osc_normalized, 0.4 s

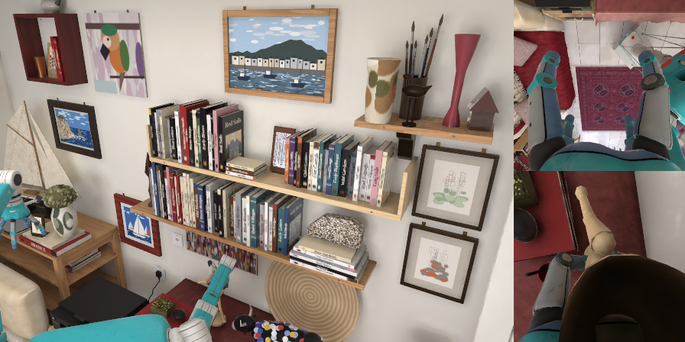R 643 -428 225, 39 21 -89, -12 -95 -28, 20, tips 0 -15 120, 14 0 122, 0 19 122, -19 0 120. L 457 282 735, 0 0 -100, 0 -100 0, 126, tips 0 73 123, 73 0 123, 0 -73 123, -73 0 123. Camera -906 -246 1450, 90 -23 -36, -24 -97 0

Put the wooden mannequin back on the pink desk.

[0.003, -0.012, -0.028, 0.000, 0.000, 0.000, 0.92, 0.000, 0.000, 0.000, 0.000, 0.000, 0.000, 0.000, 0.000, 0.000, 0.000, 0.000, 0.000, 0.000, 0.000, 0.000, 0.000, 0.000, 0.000, -1.00, 0.000, 0.000, 0.000, 0.000, 0.000, 0.000, 0.000, 0.000, 0.000, 0.000, 0.000, 0.000]
